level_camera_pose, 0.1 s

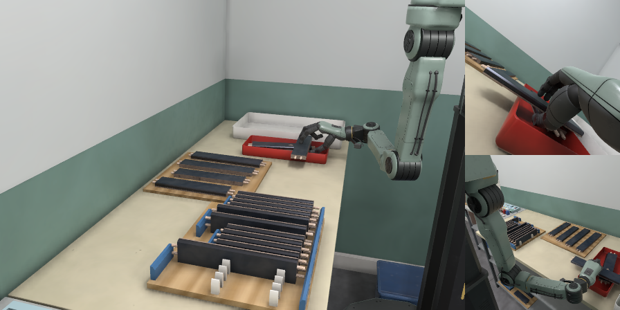R 332 565 1773, -68 71 19, -68 -71 18, 45, tips 20 24 149, 31 87 150, 8 88 150, -13 48 80. Base. Camera 1443, 1 33 94, 100 -2 0
R583641693432571519432429518045t500500500i500500500m500500500r500500500 B500500500

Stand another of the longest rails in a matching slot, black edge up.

R581642693427565520437424517039t500502500i500499500m500499500r500500501
